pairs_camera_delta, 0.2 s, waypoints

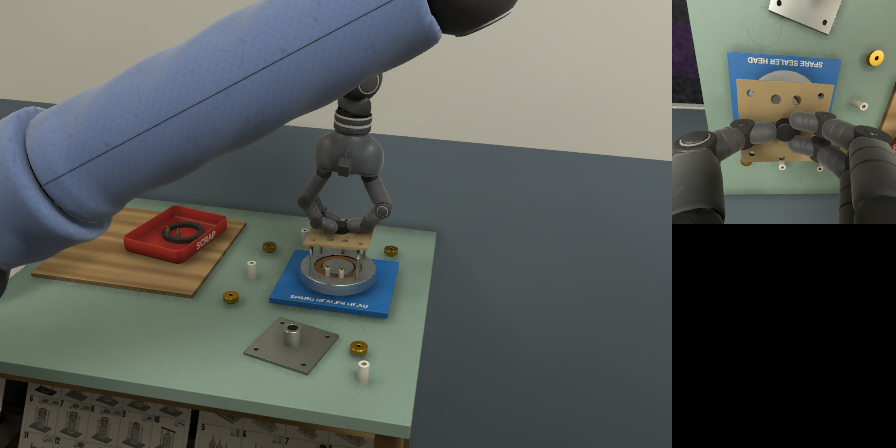R 10 9 1164, -9 89 44, -98 -16 13, 12, tips 0 -19 158, 15 15 160, -15 16 160. Base. Camera 620, 4 -90 -43

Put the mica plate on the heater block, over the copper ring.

position x=+0 y=+0 z=+0 rotation rx=+0.3 ry=-0.2 rz=+0.4 grip=-12 thumb thumb_x=+0 thumb_y=+5 thumb_z=-2 index index_x=+0 index_y=-4 index_z=-2 middle middle_x=+0 middle_y=-7 middle_z=-4 | base forward=+0 left=+0 turn_left=+0.0
